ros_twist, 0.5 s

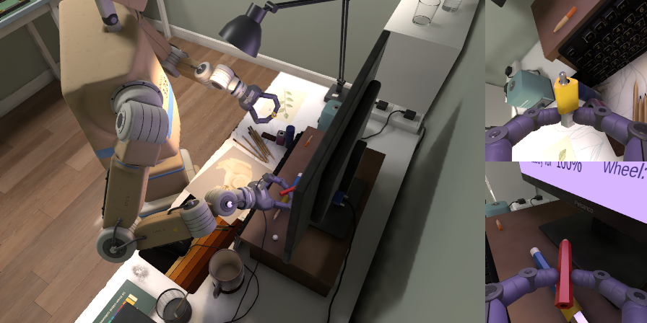R 363 -385 184, 91 10 -41, 9 -100 -4, 11, tips 0 -15 129, 0 12 130. L 452 -54 151, 68 -44 -59, -73 -29 -62, 9, tips 0 14 130, 0 -12 131. Base. Camera 79 -846 1020, 18 58 -79, 94 -33 -3

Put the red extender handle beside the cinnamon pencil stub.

right_twist: {linear: {x: 0.165, y: 0.166, z: -0.020}, angular: {x: -0.04, y: -0.02, z: 0.05}}
right_gripper: {position: 0.000}
right_thumb: {thumb_x: 0.000, thumb_y: 0.009, thumb_z: -0.001}
right_index: {index_x: 0.000, index_y: -0.010, index_z: -0.005}
left_twist: {linear: {x: 0.000, y: 0.000, z: 0.000}, angular: {x: 0.00, y: 0.00, z: 0.00}}
left_gripper: {position: 0.000}
left_thumb: {thumb_x: 0.000, thumb_y: 0.000, thumb_z: 0.000}
left_index: {index_x: 0.000, index_y: 0.000, index_z: 0.000}
cmd_vel: {linear: {x: 0.000, y: 0.000}, angular: {z: 0.000}}
